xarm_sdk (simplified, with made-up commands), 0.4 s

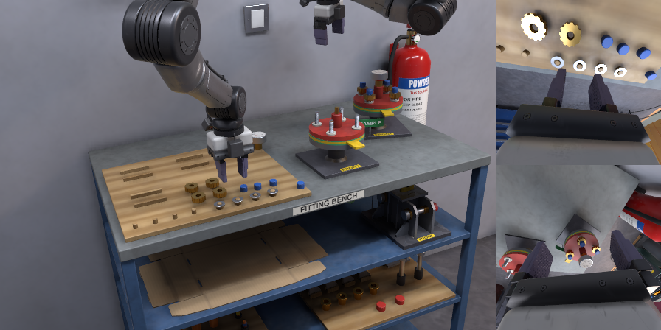R 417 -242 292, 10 -13 -99, 43 -89 16, 94. L 59 273 92, 0 0 -100, -7 -100 0, 39. Base. Camera -942 685 609, 83 -37 -42, -44 -90 -6
right.set_servo_cartesian([416.9, -242.5, 291.5, 170.8, -1.8, 26.3])
right.set_gripper_position(850)
left.set_servo_cartesian([58.8, 272.5, 92.4, 179.9, 0.1, -3.9])
left.set_gripper_position(353)
base.move(0.0, 0.0, 0.0)

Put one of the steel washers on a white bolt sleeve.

right.set_servo_cartesian([416.8, -242.7, 291.6, 170.8, -1.8, 26.3])
left.set_servo_cartesian([52.5, 313.9, 46.2, 180.0, 0.1, -4.0])
base.move(0.0, -0.1, 0.0)
